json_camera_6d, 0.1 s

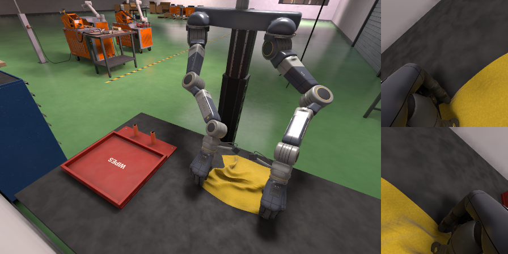R 52 236 758, -3 81 59, -54 48 -69, 13, tips 15 22 124, 16 55 126, 7 44 74, -9 40 66, -21 39 60. L 266 314 661, -3 81 59, 44 -52 73, 19, tips 15 -16 125, 16 -56 127, 7 -44 74, -10 -40 66, -21 -39 59. Base. Camera 654, 3 -80 -59
{"right": {"position": [0.052, 0.236, 0.758], "rotation": [0.843, 0.336, -0.420, -0.537, 0.485, -0.691], "gripper": 0.013, "thumb": [0.015, 0.022, 0.124], "index": [0.016, 0.055, 0.126], "middle": [0.007, 0.044, 0.074], "ring": [-0.009, 0.040, 0.066], "little": [-0.021, 0.039, 0.060]}, "left": {"position": [0.266, 0.314, 0.661], "rotation": [-0.899, -0.281, 0.337, 0.437, -0.519, 0.735], "gripper": 0.019, "thumb": [0.015, -0.016, 0.125], "index": [0.016, -0.056, 0.127], "middle": [0.007, -0.044, 0.074], "ring": [-0.010, -0.040, 0.066], "little": [-0.021, -0.039, 0.059]}, "base": [0.000, 0.000, 0.000]}

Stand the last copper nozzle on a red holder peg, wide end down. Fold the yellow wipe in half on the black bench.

{"right": {"position": [0.052, 0.239, 0.761], "rotation": [0.843, 0.339, -0.419, -0.538, 0.488, -0.688], "gripper": 0.002, "thumb": [0.016, 0.030, 0.123], "index": [0.018, 0.045, 0.123], "middle": [0.007, 0.044, 0.074], "ring": [-0.010, 0.040, 0.066], "little": [-0.021, 0.039, 0.059]}, "left": {"position": [0.267, 0.317, 0.665], "rotation": [-0.899, -0.281, 0.337, 0.438, -0.525, 0.730], "gripper": 0.015, "thumb": [0.015, -0.017, 0.125], "index": [0.017, -0.048, 0.125], "middle": [0.007, -0.044, 0.074], "ring": [-0.010, -0.040, 0.065], "little": [-0.021, -0.039, 0.060]}, "base": [0.000, 0.000, 0.000]}
